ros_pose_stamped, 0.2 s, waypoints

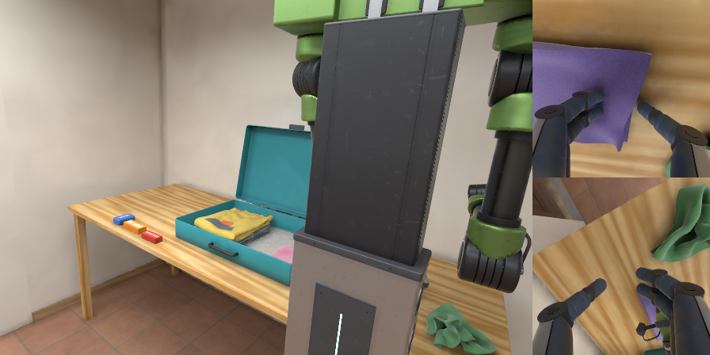R 470 -229 203, 9 0 -100, -94 34 -8, 38, tips 0 -28 146, 12 27 146, -12 27 146. L 431 -44 19, 1 7 -100, -4 -100 -7, 42, tips 0 30 145, 12 -30 146, -12 -30 146. Base. Camera -706 -159 636, 80 55 -23, 57 -82 6
right_pose: {position: {x: 0.4700, y: -0.2287, z: 0.2025}, orientation: {x: -0.575, y: 0.817, z: -0.024, w: 0.037}}
right_gripper: {position: 0.0376}
right_thumb: {thumb_x: 0.0000, thumb_y: -0.0279, thumb_z: 0.1456}
right_index: {index_x: 0.0115, index_y: 0.0270, index_z: 0.1463}
right_middle: {middle_x: -0.0115, middle_y: 0.0267, middle_z: 0.1465}
left_pose: {position: {x: 0.4315, y: -0.0437, z: 0.0186}, orientation: {x: -0.999, y: 0.022, z: -0.004, w: 0.036}}
left_gripper: {position: 0.0425}
left_thumb: {thumb_x: 0.0000, thumb_y: 0.0296, thumb_z: 0.1452}
left_index: {index_x: 0.0115, index_y: -0.0300, index_z: 0.1462}
left_middle: {middle_x: -0.0115, middle_y: -0.0299, middle_z: 0.1461}
base: {forward: 0.0000, left: 0.0000, turn_left: 0.000}

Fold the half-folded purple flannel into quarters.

right_pose: {position: {x: 0.4706, y: -0.2287, z: 0.2025}, orientation: {x: -0.575, y: 0.817, z: -0.024, w: 0.037}}
right_gripper: {position: 0.0377}
right_thumb: {thumb_x: 0.0000, thumb_y: -0.0271, thumb_z: 0.1455}
right_index: {index_x: 0.0115, index_y: 0.0267, index_z: 0.1462}
right_middle: {middle_x: -0.0115, middle_y: 0.0269, middle_z: 0.1464}
left_pose: {position: {x: 0.4317, y: -0.0370, z: 0.0130}, orientation: {x: -0.999, y: 0.023, z: -0.002, w: 0.035}}
left_gripper: {position: 0.0104}
left_thumb: {thumb_x: 0.0000, thumb_y: 0.0086, thumb_z: 0.1382}
left_index: {index_x: 0.0115, index_y: -0.0140, index_z: 0.1422}
left_middle: {middle_x: -0.0115, middle_y: -0.0139, middle_z: 0.1421}
base: {forward: 0.0001, left: 0.0000, turn_left: 0.000}
